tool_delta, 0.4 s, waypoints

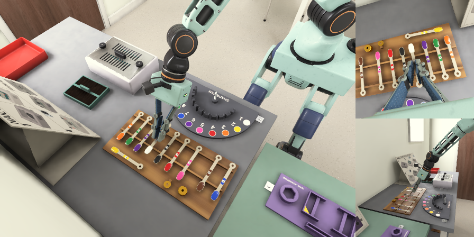R -74 614 375, -26 88 -39, -84 -1 54, 8. Base. Camera 667, -2 82 57, 100 3 0

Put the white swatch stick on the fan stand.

R468470427521500462492 B500500500
